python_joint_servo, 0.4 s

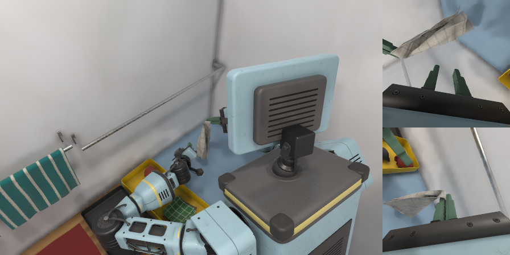R joints 59 12 -25 126 28 -87 123, 536 -65 335, 75 50 -43, 53 -5 85, 2. L joints 92 51 -87 130 13 -45 -62, 507 78 252, 74 -57 -36, 19 69 -70, 33. Torso joints 456. Base. Camera -122 456 1099, 60 -39 -70, -52 -85 2
right.servo_j([1.023, 0.211, -0.429, 2.205, 0.482, -1.520, 2.149])
right.gripper.move(0.002)
left.servo_j([1.599, 0.893, -1.514, 2.277, 0.224, -0.786, -1.087])
left.gripper.move(0.033)
torso.move(0.456)
base.move(0.000, 0.000, 0.000)

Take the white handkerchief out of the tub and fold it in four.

right.gripper.move(0.003)
left.servo_j([1.501, 0.872, -1.425, 2.266, 0.243, -0.798, -0.881])
left.gripper.move(0.030)
